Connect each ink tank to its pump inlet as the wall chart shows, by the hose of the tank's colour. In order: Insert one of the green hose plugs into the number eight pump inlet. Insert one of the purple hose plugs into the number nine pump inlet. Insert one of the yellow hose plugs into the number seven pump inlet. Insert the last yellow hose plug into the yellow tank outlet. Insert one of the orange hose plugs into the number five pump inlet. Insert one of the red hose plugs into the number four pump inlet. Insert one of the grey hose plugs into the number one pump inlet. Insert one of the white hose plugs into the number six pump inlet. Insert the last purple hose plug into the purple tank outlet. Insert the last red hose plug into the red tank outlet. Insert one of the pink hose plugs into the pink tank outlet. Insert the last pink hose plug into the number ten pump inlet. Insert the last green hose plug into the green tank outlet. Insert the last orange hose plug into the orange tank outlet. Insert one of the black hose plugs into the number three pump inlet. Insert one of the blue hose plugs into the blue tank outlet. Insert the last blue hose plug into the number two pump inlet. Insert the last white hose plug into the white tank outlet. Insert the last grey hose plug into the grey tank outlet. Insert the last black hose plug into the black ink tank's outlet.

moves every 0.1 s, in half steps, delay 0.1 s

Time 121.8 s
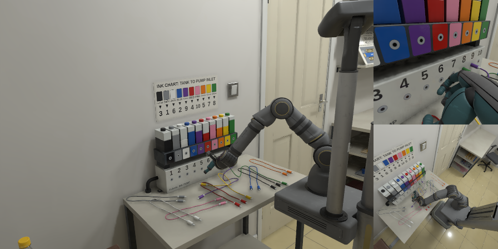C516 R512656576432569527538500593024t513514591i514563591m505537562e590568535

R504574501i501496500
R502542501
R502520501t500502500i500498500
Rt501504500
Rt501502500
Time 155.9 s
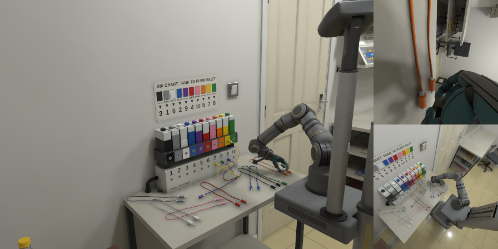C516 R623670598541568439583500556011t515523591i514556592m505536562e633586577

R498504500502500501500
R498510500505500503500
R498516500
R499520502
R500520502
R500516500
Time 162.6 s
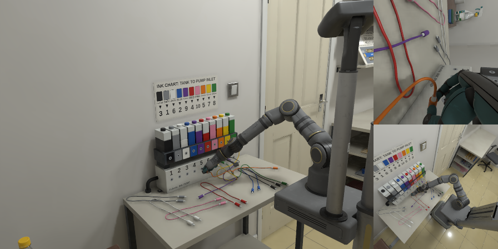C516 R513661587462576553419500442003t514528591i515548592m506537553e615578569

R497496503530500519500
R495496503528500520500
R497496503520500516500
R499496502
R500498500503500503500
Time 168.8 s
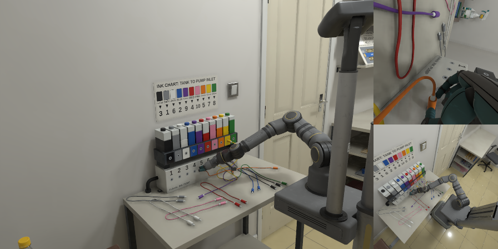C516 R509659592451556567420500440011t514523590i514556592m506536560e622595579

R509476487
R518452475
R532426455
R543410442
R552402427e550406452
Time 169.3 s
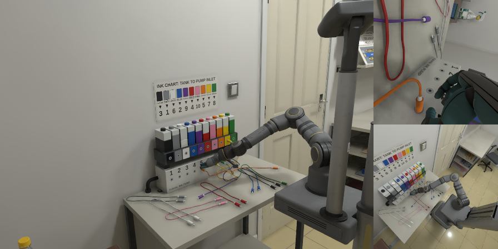C516 R512652588451556567420500440011t514523591i514556592m506537562e625587577

R555406422e554408443
R553416425e552416437
R548428435e545424433
R538442447e538440439
R529456460e529456450
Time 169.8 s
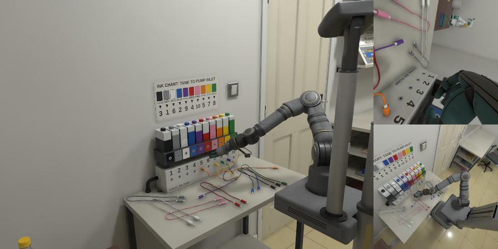C516 R524632572451556567420500440011t514523591i514556592m506537562e636567564

R517474477e517474469
Re507490486
hold
hold
hold
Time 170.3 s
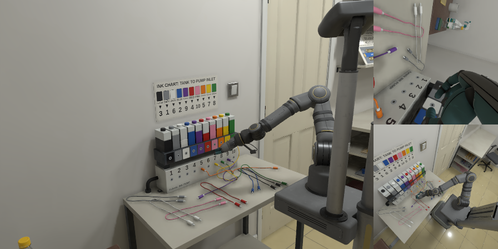C516 R527626566451556567420500440011t514523591i514556592m506537562e640562557

B500501500
B500506500
B500515500
B500527500
B500538500
B500548500
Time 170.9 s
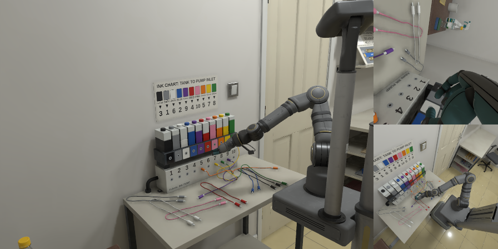C516 R523626564451556567420500440011t514523591i514556592m506537562e636562554

B500555500
B500562501
B501567501
B501571500
B500573500
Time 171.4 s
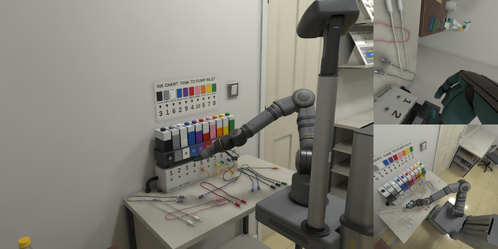C516 R500626546451556567420500440011t514523591i514556592m506537562e613562538

B500572500
B500570500
B500566500
B500561501
B500553501
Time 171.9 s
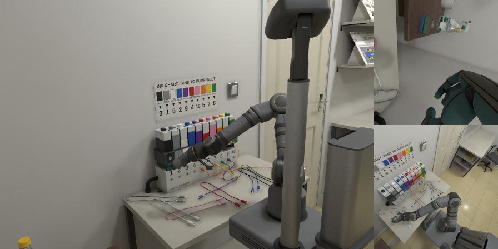C516 R470626525451556567420500440011t514523591i514556592m506537562e584562517

B500544500
B500534500
B500524500
B500513500
hold
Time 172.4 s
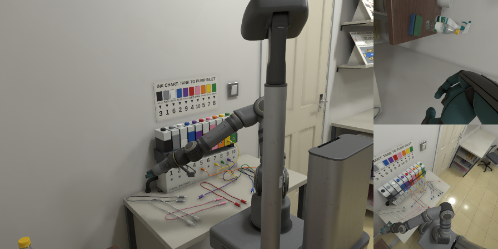C516 R453626513451556567420500440011t514523591i514556592m506537562e567562504

hold
hold
hold
hold
hold
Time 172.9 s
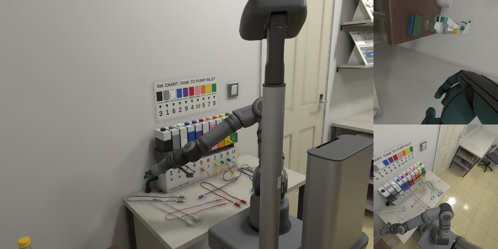C516 R453626512451556567420500440011t514523591i514556592m506537562e566562504

R525506508488500493500
R551514516475500482500
R587522526462498470500
R607528531452498465500
R622534535445498460500
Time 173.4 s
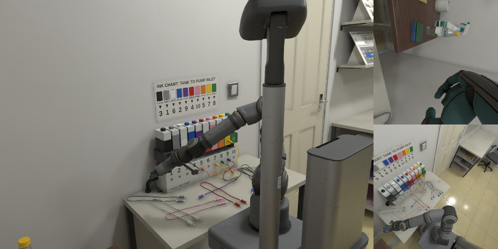C516 R460628514456568559420500440011t514523591i514556592m506537562e569557496

R627536538442498457500
R631536539443498454500
R634536541444498456500
R636536540446500456500
R636540542446498456500
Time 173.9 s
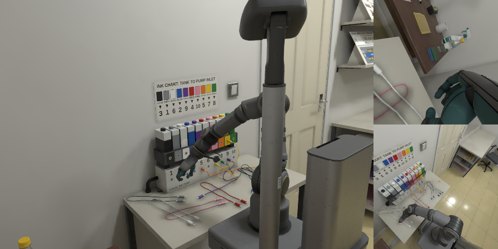C516 R489637521481595523421500438011t514523591i514556592m506537562e567551485

R636542540446498456500
R634546541446498456500
R631550539445498454500
R629554540445498454500
R627562538445498454500
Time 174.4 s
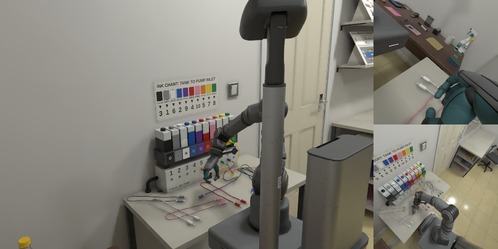C516 R517645528509599486422499438011t514523591i514556592m506537562e571561502

R622570535447498453500
R609580531452496458500
R589584525460496465500
R560582516473496476500
R535572510486498485500
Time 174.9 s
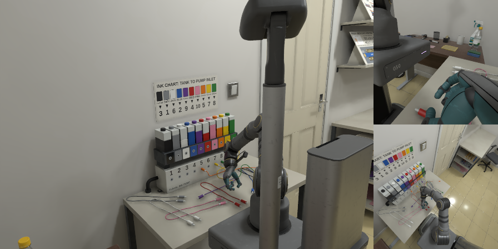C516 R544659535539577450422499437011t514523591i514556592m506537562e572583520

R516546504
R504522501499500496500
hold
hold
hold
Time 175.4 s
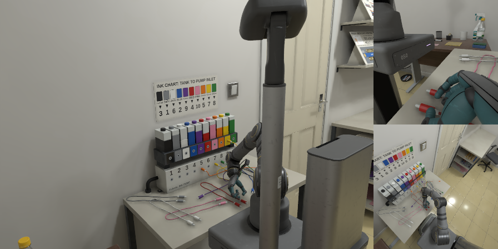C516 R551671536546568443423500436011t514523591i514556592m506537562e571592525

R505506497500500498500
R508512492497500497500
R510518489
R508520490
R505520495
R503518497
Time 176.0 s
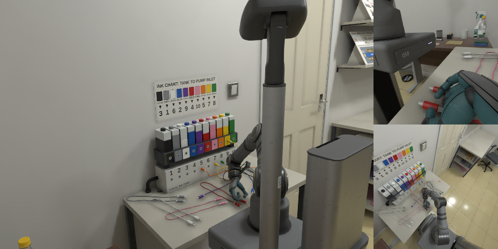C516 R552673535547567443423500436011t514523591i514556592m506537562e571593525

R500512500
R500506500
Rm499500501
hold
hold
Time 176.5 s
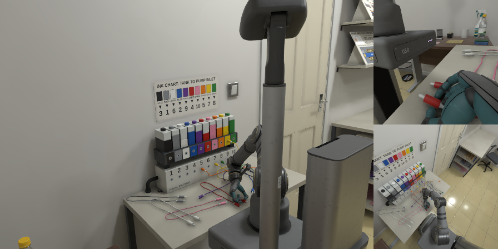C516 R553676534547567443423500436011t514523591i514556592m505537561e571595525

Rt500504500i500495500m500500501
Rt500505500
Ri501494500
Ri501494500
Ri500500499
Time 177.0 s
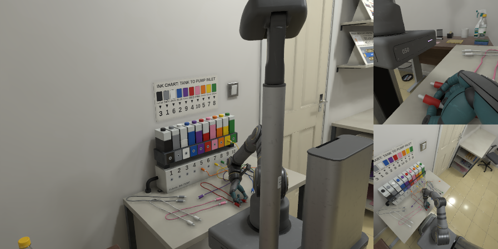C516 R553676534547567443423500436005t514527591i515552592m505536561e571595525

Rt500498499i500498498
Rt501504497i501493496m500500499
Rt501509495i502488494m500500497
Rt502512494i503488493
R500500500t502512494i503488493m500500497
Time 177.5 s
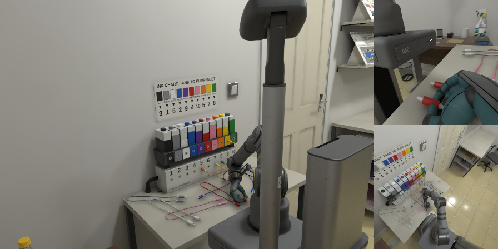C516 R553676534547567443423500436003t515527590i515548591m505536560e571595525

Ri502489494m500500497
Rt500507497i501492497
Rt500505498i501494498m500500497
hold
Rm500500498
